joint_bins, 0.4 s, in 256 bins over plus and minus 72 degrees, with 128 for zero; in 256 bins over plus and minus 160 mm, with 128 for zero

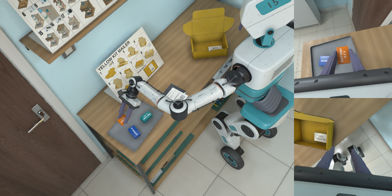R joints 148 61 -119 135 121 -79 107, 309 -201 181, 11 13 -98, -63 -76 -17, 59. L joints 105 82 -109 79 54 -88 94, 393 745 85, -5 62 -78, 99 10 1, 41. Torso joints 252. Base. Camera -392 933 1400, 50 -24 -83, -62 -77 -15

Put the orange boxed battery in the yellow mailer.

128 128 128 128 128 128 128 117 135 127 127 164 130 109 145 74 129 128 128 128
